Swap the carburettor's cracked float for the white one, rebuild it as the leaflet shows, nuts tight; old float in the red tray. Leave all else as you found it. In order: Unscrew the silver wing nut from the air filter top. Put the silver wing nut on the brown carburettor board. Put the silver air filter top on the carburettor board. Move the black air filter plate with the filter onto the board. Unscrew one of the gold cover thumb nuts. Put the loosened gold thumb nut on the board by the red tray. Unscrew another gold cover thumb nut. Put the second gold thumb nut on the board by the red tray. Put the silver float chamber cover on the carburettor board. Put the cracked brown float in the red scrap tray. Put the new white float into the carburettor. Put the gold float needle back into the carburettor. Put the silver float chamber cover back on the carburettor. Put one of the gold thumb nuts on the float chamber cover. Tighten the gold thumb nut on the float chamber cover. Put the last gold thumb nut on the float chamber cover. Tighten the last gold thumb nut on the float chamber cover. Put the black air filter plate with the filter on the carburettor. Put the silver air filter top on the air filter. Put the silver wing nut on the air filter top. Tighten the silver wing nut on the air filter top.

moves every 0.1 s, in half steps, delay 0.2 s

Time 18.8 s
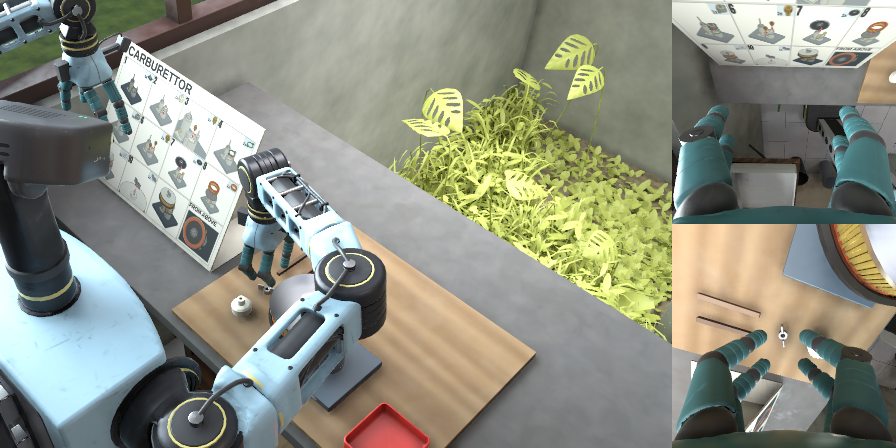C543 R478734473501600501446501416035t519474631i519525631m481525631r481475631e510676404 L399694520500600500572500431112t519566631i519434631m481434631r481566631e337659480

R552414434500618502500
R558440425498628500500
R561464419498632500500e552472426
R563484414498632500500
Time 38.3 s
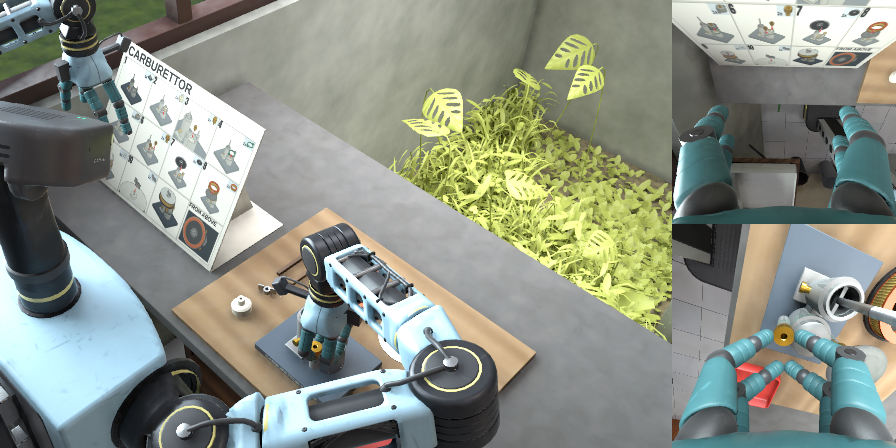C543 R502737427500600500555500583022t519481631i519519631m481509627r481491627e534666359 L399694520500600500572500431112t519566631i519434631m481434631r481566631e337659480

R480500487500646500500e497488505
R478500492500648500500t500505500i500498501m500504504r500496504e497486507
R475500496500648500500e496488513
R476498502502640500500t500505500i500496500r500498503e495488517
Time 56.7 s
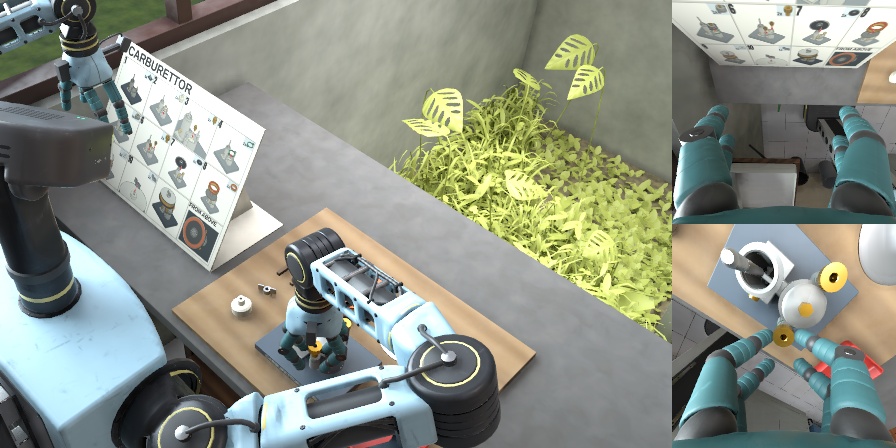C543 R496737425500600500591499459019t519483632i519518632m481517631r481483631e533663360 L399694520500600500572500431112t519566631i519434631m481434631r481566631e337659480

R505500495502476502500t500510495i500484493m500485494r500515494
R515500491502412500500t500513494i500480491m500483492r500517492
R521498492500372500500t500512495i500482492m500488494r500512494e504510487
R524498496500356500500t500513495i500481492m500492496r500508496e504508487
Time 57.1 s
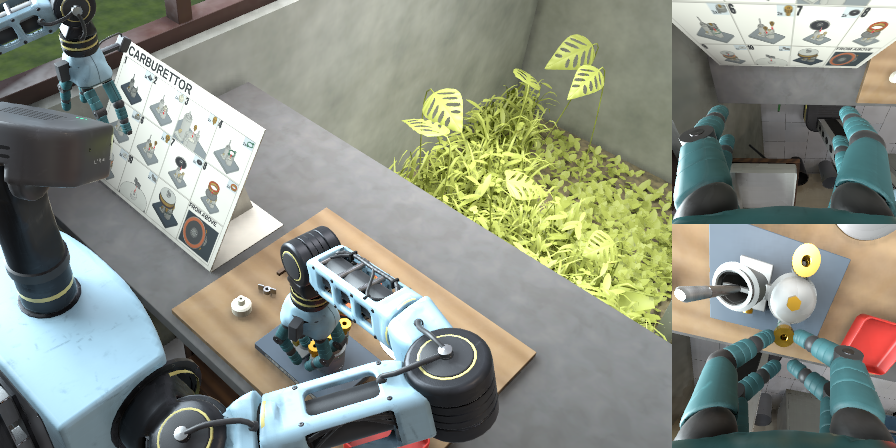C543 R496737425500600500594500466016t519484630i519516630m481506627r481494627e533664360 L399694520500600500572500431112t519566631i519434631m481434631r481566631e337659480

R523498502500354500500r500508497e501506496
R521498507500352500500e502508498
R518498511500352500500e502508502
R515498514500360500500t500510497i500485495m500494498r500506498e501510508
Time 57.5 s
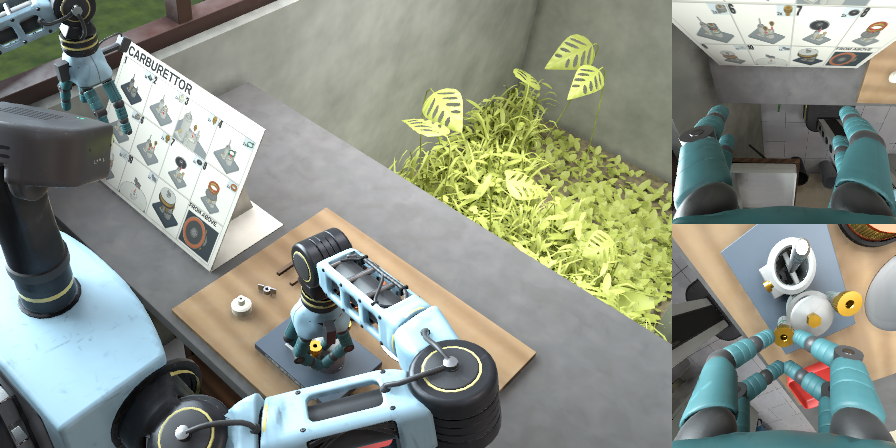C543 R500737425500600500587500550015t519484630i519516630m481506627r481494627e534665358 L399694520500600500572500431112t519566631i519434631m481434631r481566631e337659480

R510498512502396500500t500503499i500495498m500498499r500502499e501506506
R505498505502446500500t500499500i500501500m500501500r500499500
R497498494500524500500t500497500i500503500m500503500r500497500
R491500485500588500500t500496500i500504500m500504500r500495500
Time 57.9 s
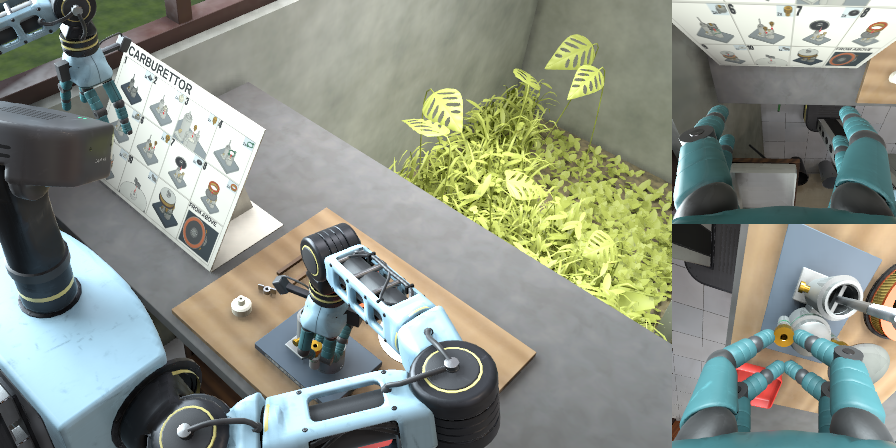C543 R502737427500600500537500593019t519483631i519518631m481507627r481493628e534666359 L399694520500600500572500431112t519566631i519434631m481434631r481566631e337659480

R485500482500630500500r500496500e499492494
R483500483500644500500m500505501r500494501e498492498
R480500487500646500500m500505501r500495501e497490505
R478500492500648500500t499504500i500496500m500504503r500497503e497486507
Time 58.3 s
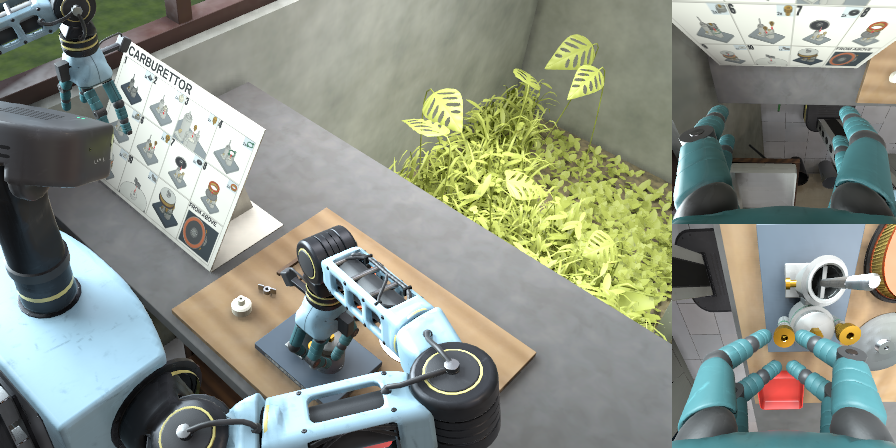C543 R500737425500600500590500543025t519479631i519520631m481512628r481488628e534665358 L399694520500600500572500431112t519566631i519434631m481434631r481566631e337659480

R475500496500648500500i500496500m500502503
R478498500500640500500t500504500i500496500
R482498503500604500500t500501499
R492498501502552500500t500505498i500491497m500493497r500507497
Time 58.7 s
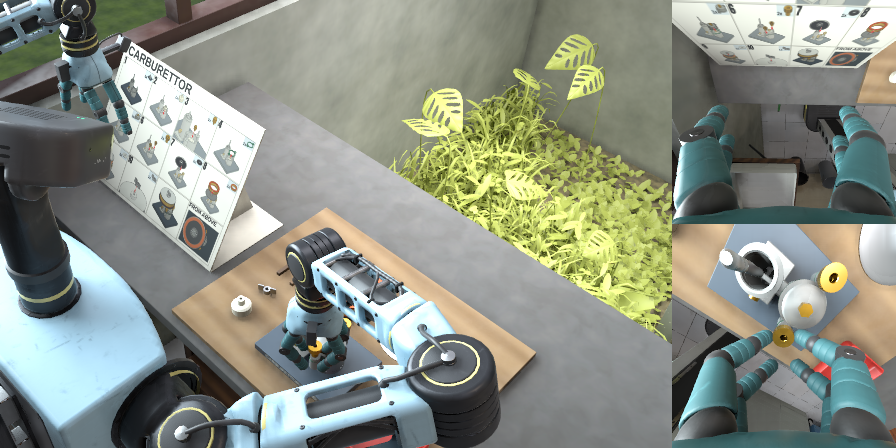C543 R496737425500600500595500468019t518482631i519518631m481515630r481485630e533663360 L399694520500600500572500431112t519566631i519434631m481434631r481566631e337659480

R504500497502476500500t500510496i500484493m500486494r500514494
R515500491500412500500t500511496i500481492m500485493r500516493e502506489
R521498492500372500500t500512496i500481492m500488495e504506485
R524498496500356500500i500481492e504506485
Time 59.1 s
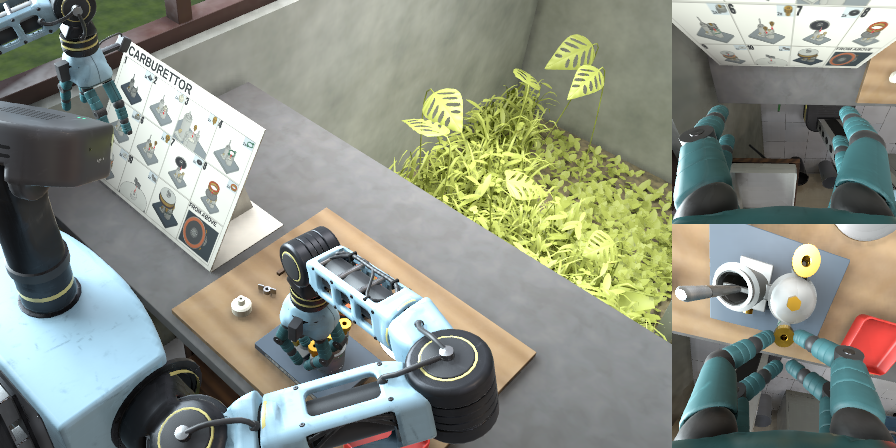C543 R496737425500600500594500466016t519484630i519516630m481506627r481494627e533664360 L399694520500600500572500431112t519566631i519434631m481434631r481566631e337659480

R523498502500354500500e503508491
R521498507500352500500e502510498
R518498511500352500500e502510502
R515498514500360500500t500509497i500486495m500494497r500507497e501508508
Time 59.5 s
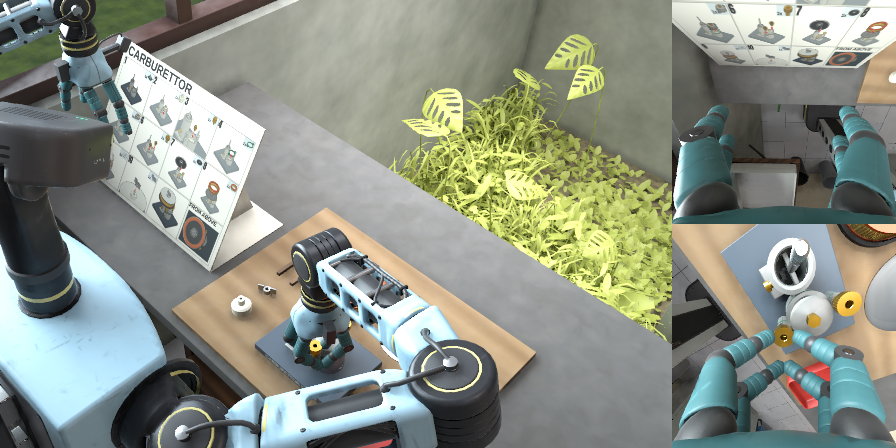C543 R500737425500600500587500550016t519484630i519516630m481506627r481494627e534665358 L399694520500600500572500431112t519566631i519434631m481434631r481566631e337659480

R510498510500396500500t500503499i500495498m500498499r500502499
R505498505500446500500t500499500i500501500m500501500r500499500
R497500494502524500500t500497500i500503500m500503500r500497500
R491500485502588500500t500496500i500504500m500504500r500496500
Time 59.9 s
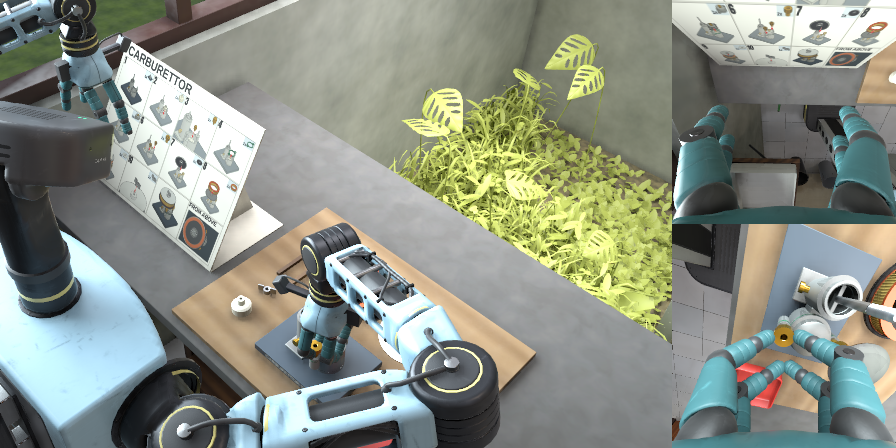C543 R502737427500600500537500593018t519483630i519517631m481507628r481493628e534666359 L399694520500600500572500431112t519566631i519434631m481434631r481566631e337659480

R486500480502630500500e499492492
R483500483500644500500m500504501r500496501e498488498
R480500487500646500500m500506501r500495501e497486505
R477498494500648500500t500503500i500497500m500504503r500496503e496488511
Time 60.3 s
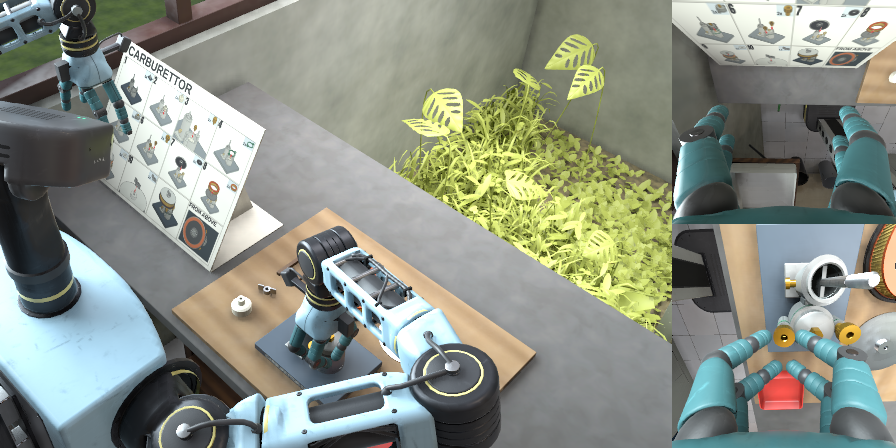C543 R500737425500600500585500553024t519479630i519520630m481511628r481490628e534665358 L399694520500600500572500431112t519566631i519434631m481434631r481566631e337659480

R475500498500648500500t500503501i500496501e495490517
R478500502500640500500t500503500e495492519
R484498503500604500500t500504500i500496500e496492515
R492498499500552500500t500502499i500496498m500497499r500503499
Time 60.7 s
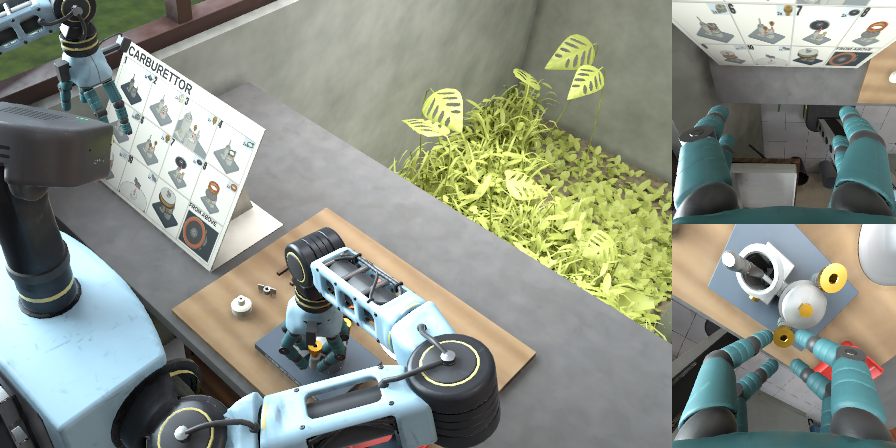C543 R496737425500600500591500459020t519482631i519518631m481515631r481485631e533663360 L399694520500600500572500431112t519566631i519434631m481434631r481566631e337659480

R503498495500476500500t500507497i500489495m500489496r500510496
R513500492500412500500t500511496i500482492m500483493r500517493
R521498492500370502500t500511496i500482492m500485493r500515493e505510481
R524498496500356502500t500512496i500481492r500511495e504508485
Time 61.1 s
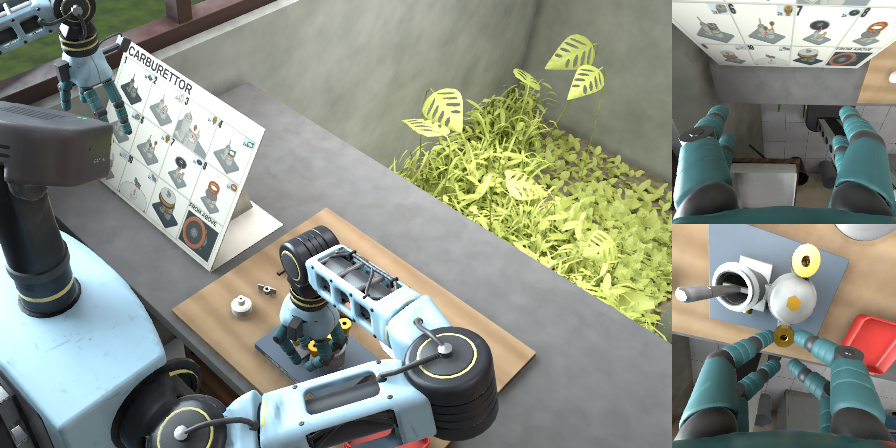C543 R496737425500600500594499466016t519484630i519516630m481507628r481493628e533664360 L399694520500600500572500431112t519566631i519434631m481434631r481566631e337659480

R522498500500354500500m500490495e503508491
R521498507502352500500e503506493
R520498511502352500500
R516498513500360500500t500509497i500486495m500493497r500507497
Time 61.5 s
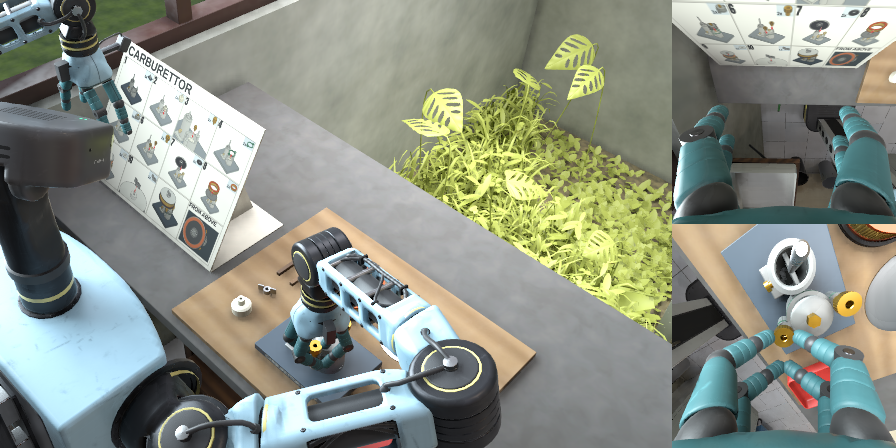C543 R500737425500600500580500559016t519484630i519516630m481506628r481494627e534665358 L399694520500600500572500431112t519566631i519434631m481434631r481566631e337659480

R510498510500396500500t500503499i500495499m500497499r500503499
R505498507500440500500t500499500i500501500m500501500r500499500
R500500502500474500500t500497500i500503500m500503500r500497500
Rt500495500i500504500m500505500r500495500
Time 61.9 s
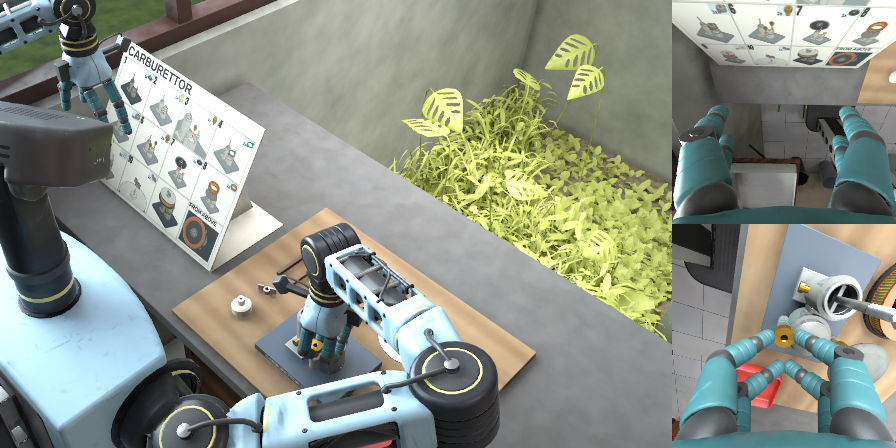C543 R502737428500600500537500593018t519483630i519517631m481507628r481493628e534667359 L399694520500600500572500431112t519566631i519434631m481434631r481566631e337659480

hold
Rt500499500i500501500m500508501r500492501
Rt500499500i500501500m500509502r500491502
R499498496502506500500m500508502r500492502
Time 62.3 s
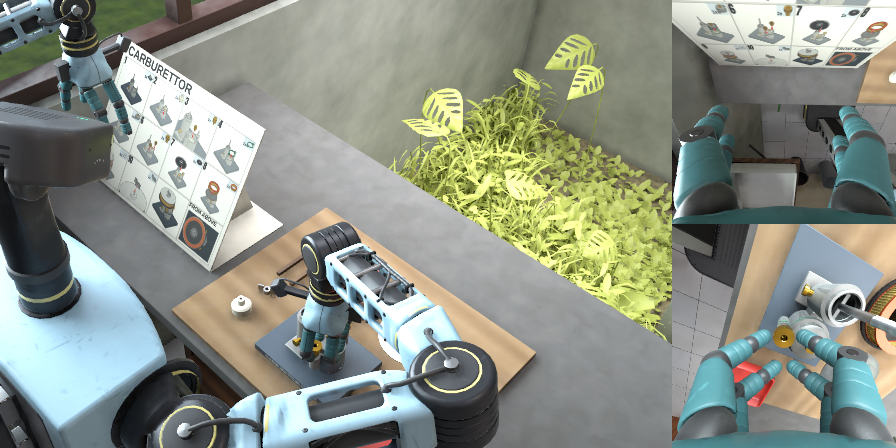C543 R502737428500600500533500594026t519479630i519521631m481512628r481488628e534667360 L399694520500600500572500431112t519566631i519434631m481434631r481566631e337659480

R498498490502536500500i500501500m500506502r500494502
R496498487500570500500m500504501r500496501e499492494
R491500485500594500500t500500501m500503501r500497501e499490494
R489500486500604500500t500504501i500495500m500497501r500503501e498490498
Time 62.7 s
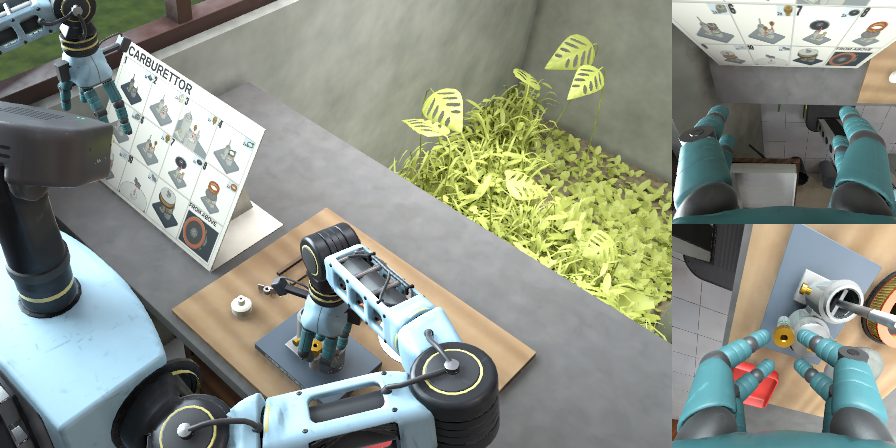C543 R502736427500600500556500583026t519478630i519520631m481520630r481480630e534667359 L399694520500600500572500431112t519566631i519434631m481434631r481566631e337659480

R488500488500606500500e500494498
R486500488500600500500t500505500i500496500m500495500r500504500e498494502
R488500492500576500500t500502499i500498499m500498499
Rt500506498i500491497m500491497r500508497
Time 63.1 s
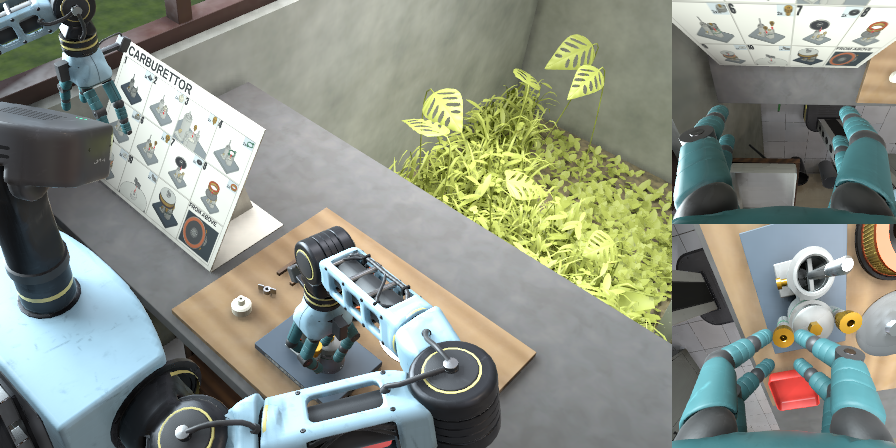C543 R500737425500600500591500542019t519482632i519517631m481518631r481482631e534665358 L399694520500600500572500431112t519566631i519434631m481434631r481566631e337659480

R502500498500486500500t500511496i500484494m500485494r500515494
R508500501500438500500t500513495i500481492m500483492r500517492
R515500504500406500500m500488494r500512494
R515498508500396500500t500513495i500480491r500509496e500504502
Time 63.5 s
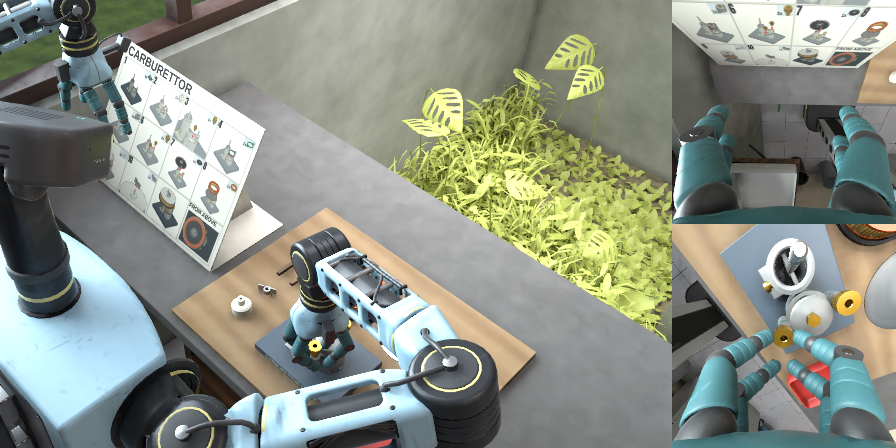C543 R500737425500600500589500545016t519484630i519516630m481506627r481494627e534665358 L399694520500600500572500431112t519566631i519434631m481434631r481566631e337659480

R514498510500394500500i500480492m500492497r500508497e501504504
R510498510500400500500e499502508
R506496509500424500500e499502508
R503494504500454500500
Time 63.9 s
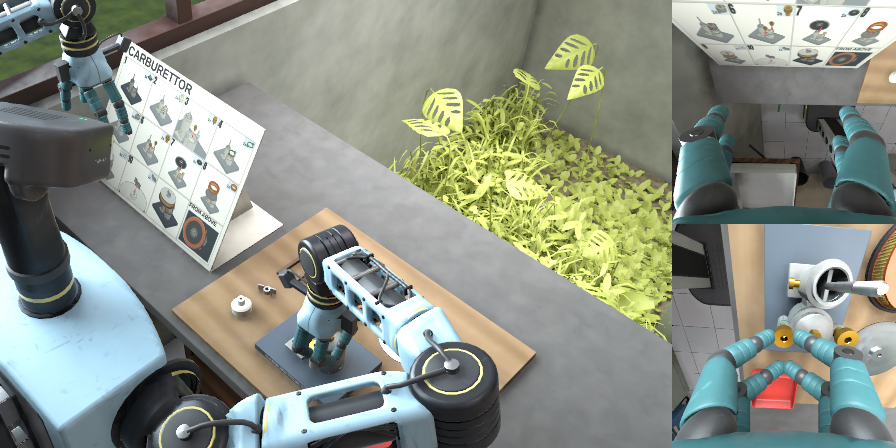C543 R502736427500600500546500589015t519484630i519516631m481506627r481494627e534666359 L399694520500600500572500431112t519566631i519434631m481434631r481566631e337659480

R500494500500478500500
hold
hold
hold
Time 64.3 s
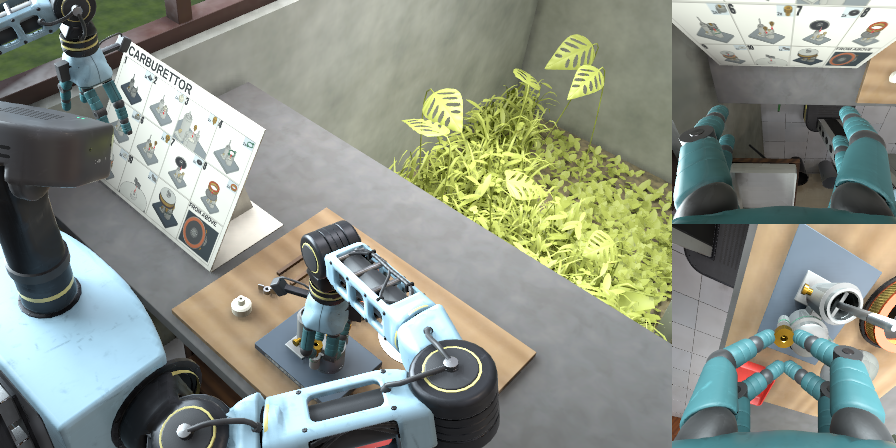C543 R502736428500600500533500595015t519484630i519516631m481506627r481494627e534666359 L399694520500600500572500431112t519566631i519434631m481434631r481566631e337659480

R500486498
R504474497
R523464494500494500500
R549470492500488500500
R583492486500478500500
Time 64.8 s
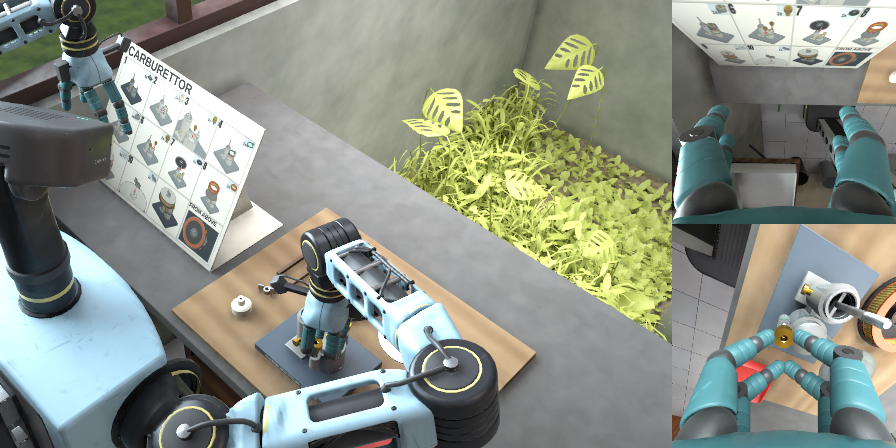C543 R503732428500600500532500595015t519484630i519516631m481506627r481494627e534665358 L399694520500600500572500431112t519566631i519434631m481434631r481566631e337659480

R605522484500472500500
R615550483500468500500e506528464
R611570483500470500500e506532473
R593582486500474498500e504530489
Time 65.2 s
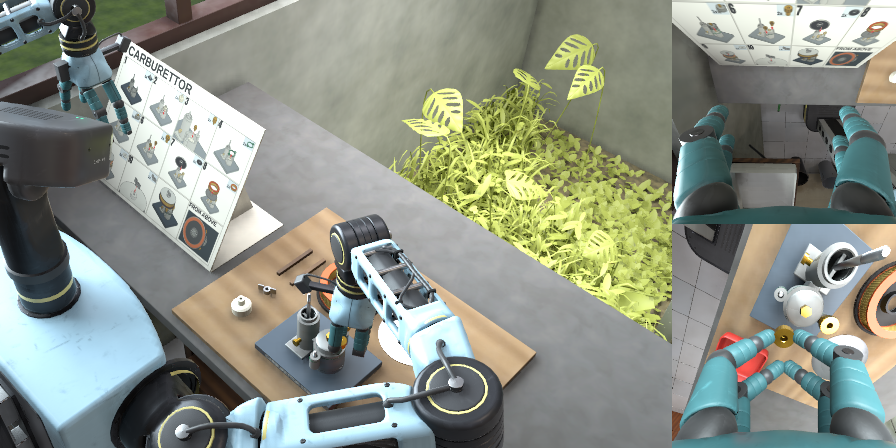C543 R517733426500600500520500598015t519484630i519516631m481506627r481494627e535668351 L399694520500600500572500431112t519566631i519434631m481434631r481566631e337659480

R573586488502480498500
R547574492502486498500
R525556494
R510534496
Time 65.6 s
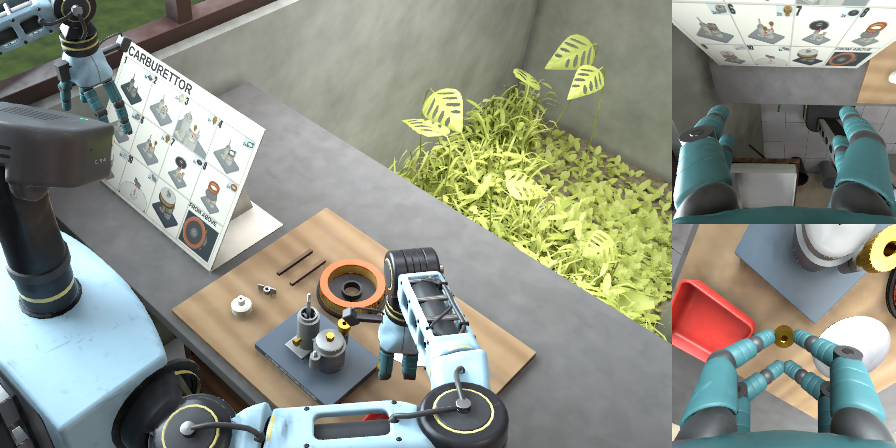C543 R533748424499600500504500600015t519484630i519516631m481506627r481494627e535674350 L399694520500600500572500431112t519566631i519434631m481434631r481566631e337659480

R502520498
hold
hold
hold
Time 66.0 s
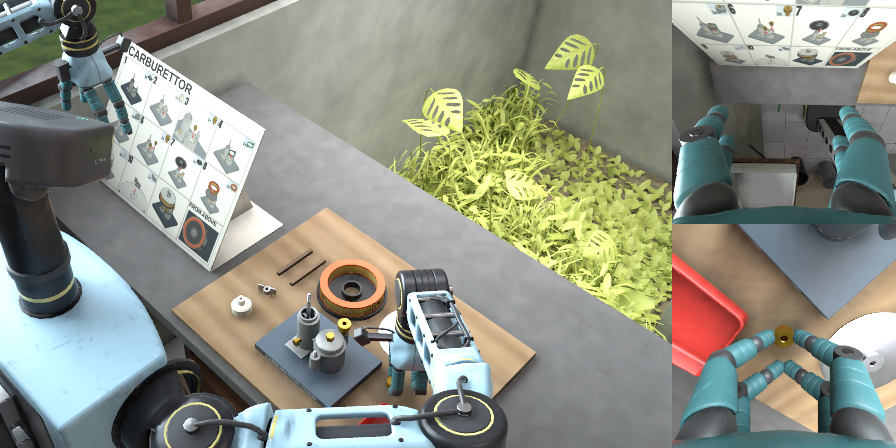C543 R535753424500600500503500600015t519484630i519516631m481506627r481494627e536676350 L399694520500600500572500431112t519566631i519434631m481434631r481566631e337659480

Rt500509497i500484493m500494497r500506497
Rt500503499i500495498m500498499r500502499
Rt500499500i500501500m500501500r500499500
Rt500497500i500503500m500503500r500497500
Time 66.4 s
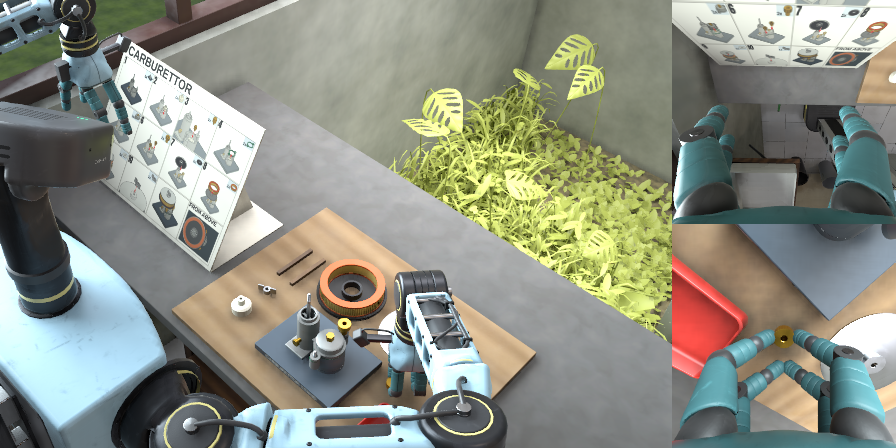C543 R535753424500600500503500600016t519484631i519516631m481506627r481493627e536676350 L399694520500600500572500431112t519566631i519434631m481434631r481566631e337659480

Rt500495500i500505500m500505500r500495500
hold
Rt500498500i500502500m500506501r500494501
Ri500501500m500508502r500493502
